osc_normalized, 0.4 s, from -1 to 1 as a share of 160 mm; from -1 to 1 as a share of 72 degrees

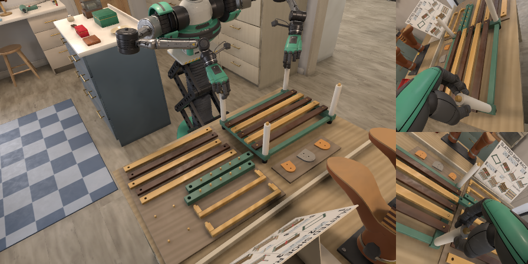R 536 -194 194, 0 2 -100, 99 -10 0, 15, tips 13 31 124, 24 59 125, 6 64 124, -10 43 56, -22 42 51. L 536 202 194, 1 2 -100, -60 80 1, 16, tips 14 -31 124, 24 -61 125, 6 -62 125, -10 -43 56, -22 -42 51. Base. Camera 1360 -764 839, -68 35 -65, 53 84 -11

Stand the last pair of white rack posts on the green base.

[0.018, -0.007, 0.002, -0.004, -0.002, -0.571, 0.99, 0.000, 0.000, 0.000, 0.000, -0.006, -0.002, 0.000, 0.000, 0.000, 0.000, 0.000, 0.000, 0.000, 0.000, 0.000, 0.005, 0.009, 0.000, -0.007, 0.004, -0.576, 0.98, 0.000, 0.000, 0.000, 0.000, 0.000, 0.000, 0.000, 0.000, 0.000, 0.000, 0.000, 0.000, 0.000, 0.000, 0.000, 0.000, 0.000, 0.000]
